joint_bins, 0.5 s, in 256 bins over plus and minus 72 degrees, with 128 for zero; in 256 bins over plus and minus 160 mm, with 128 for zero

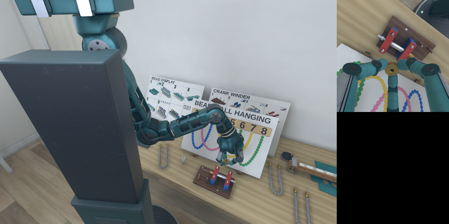R joints 86 11 105 -16 -77 -155, 84 -423 150, 3 -4 -100, 38 93 -2, 20, tips 0 -20 152, 15 8 151, -16 9 152. Torso joints 840. Base. Camera -426 -240 738, 83 10 -56, 10 -99 -3

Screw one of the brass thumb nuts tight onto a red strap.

138 129 110 130 144 124 9 128 128 128 128 128 128 128 128 128 128 128 128 128
